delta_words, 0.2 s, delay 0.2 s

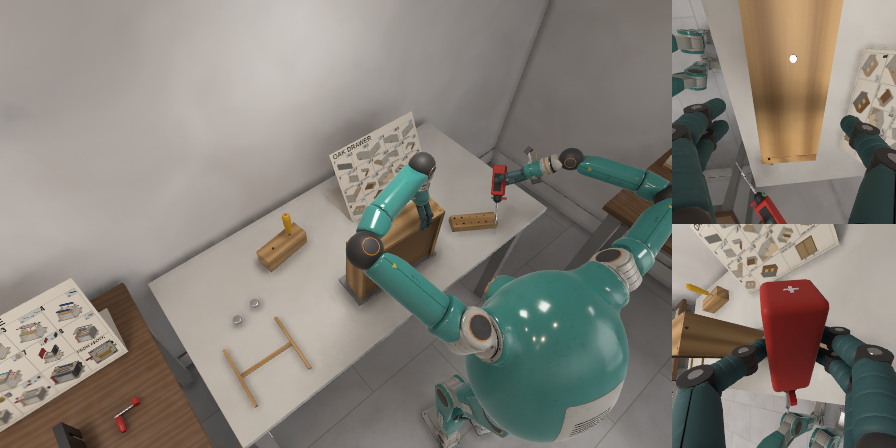R 565 1142 1042, -75 63 20, 63 60 50, 34, tips 0 -21 142, 12 30 148, -12 31 148. L 227 1071 849, 3 99 11, -52 -8 85, 110, tips 0 64 145, 12 -63 147, -12 -63 147. Base. Camera 1403, -1 80 60, 100 2 0

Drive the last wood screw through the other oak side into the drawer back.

R left 22 up 5 away 6 tipnear 23 cw 15 tipright 7 close 15t500539474i500460483m500460485 L right 66 down 2 away 58 tipnear 6 ccw 3 tipleft 2 open 1t500500500i500500500m500499500 B500500500
